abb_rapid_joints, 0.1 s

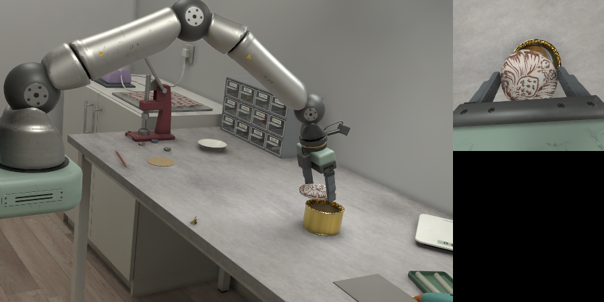R joints 9 57 -17 71 28 37 153, 722 -217 106, 31 -5 -95, -15 -99 0, 94. Torso joints 536. Base. Camera -359 -1288 610, 56 78 -28, 83 -55 12
MoveAbsJ [9.2,57.3,-16.7,71.2,27.9,37.0,152.5], vmax, fine, tool0;
g_MoveTo 93.7;
Set_torso [535.7];
Set_base [0.0,0.0,0.0];

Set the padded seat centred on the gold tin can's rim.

MoveAbsJ [9.6,58.5,-17.9,69.2,28.3,37.9,154.5], vmax, fine, tool0;
g_MoveTo 91.8;
Set_base [0.0,0.1,0.0];
